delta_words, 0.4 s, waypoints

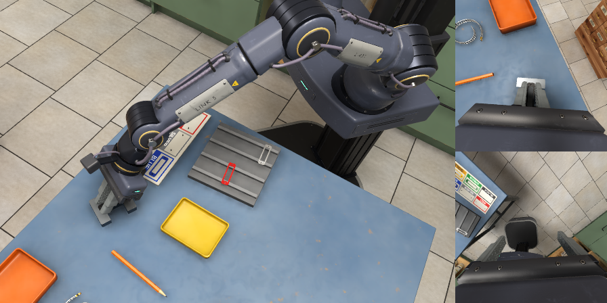R -13 524 901, 0 100 0, -32 0 95, 110. L -170 780 384, -41 87 -28, -55 0 83, 16. Camera 811, 9 82 56, 99 -11 0

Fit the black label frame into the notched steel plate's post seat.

R right 0 tipaway 0 L down 4 ccw 1 close 4
